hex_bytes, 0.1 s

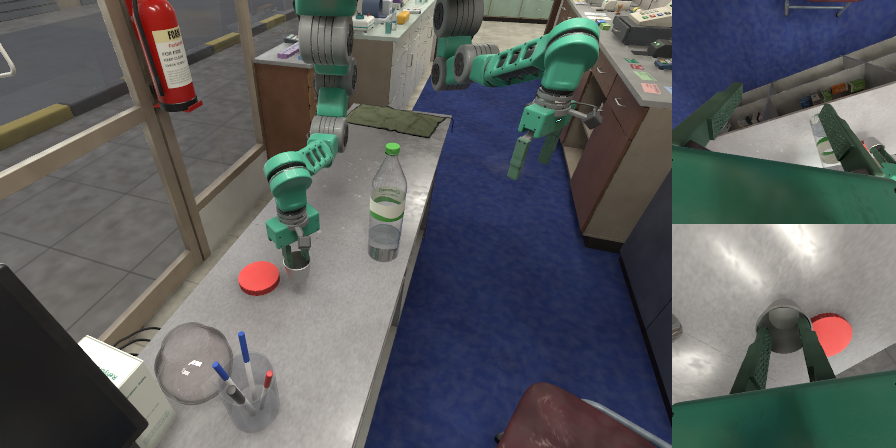R -99 634 643, 0 100 0, -80 0 -60, 35. L 427 426 733, 0 100 0, -82 0 -57, 104. Base. Camera 729, -1 63 78, 100 1 0

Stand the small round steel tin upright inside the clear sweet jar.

843901789800800800A44800800800800800800000800800800
